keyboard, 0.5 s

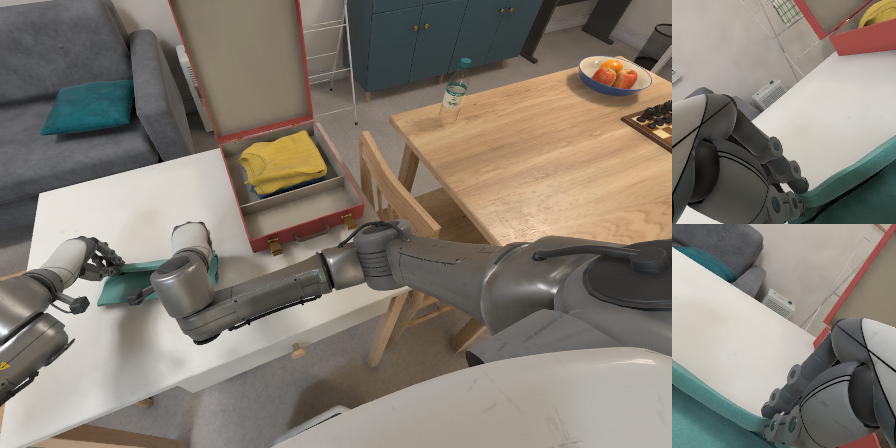R -312 631 386, -14 95 29, -26 -32 91, 0, tips 17 42 136, 26 56 136, 6 57 136, -11 51 131. L -490 634 356, 3 95 32, 8 31 -95, 0, tips 17 -42 134, 28 -56 136, 6 -54 134, -11 -51 131. Base. Head -24 53. Camera 683, 0 80 60, 100 0 0

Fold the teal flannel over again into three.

R> d3 f10 s16 i7 j2 L> d3 f8 s15 i7
